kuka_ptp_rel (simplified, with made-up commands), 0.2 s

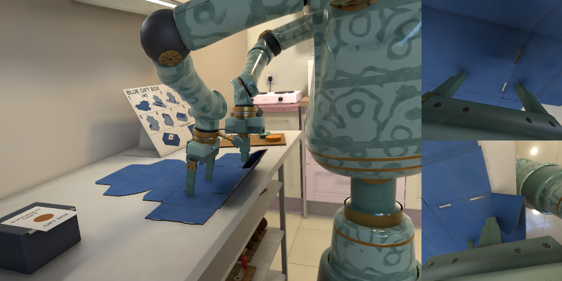R joints 82 29 -117 113 84 -67 19, 340 -85 908, 1 14 -99, -100 -2 -1, 0. L joints 81 16 -119 96 78 -70 114, 423 64 876, 22 0 -98, -1 100 0, 110. Torso joints 431. Base. Camera 33 823 1173, 41 -89 -21, -91 -40 -8

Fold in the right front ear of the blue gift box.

R: PTP_REL {A1 0.15, A2 -0.44, A3 0.00, A4 0.87, A5 -0.21, A6 -0.54, A7 1.51}
L: PTP_REL {A1 -0.01, A2 0.01, A3 0.01, A4 -0.03, A5 0.01, A6 0.03, A7 -0.06}
L: GRIP(110.0)
